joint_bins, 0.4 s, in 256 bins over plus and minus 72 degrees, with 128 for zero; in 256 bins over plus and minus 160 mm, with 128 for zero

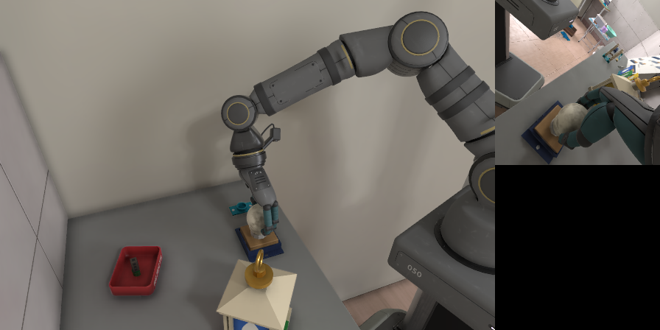R joints 86 47 48 87 -11 73 -118, 340 -296 80, -4 -17 -98, 22 96 -17, 50, tips 13 8 105, 18 71 106, 3 71 105. Torso joints 518. Base. Camera 672 115 580, -48 -66 -58, -81 59 -1

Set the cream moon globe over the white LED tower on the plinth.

128 128 128 128 128 128 128 114 128 128 128 128 128 128 128 128 128 128 128 128 128
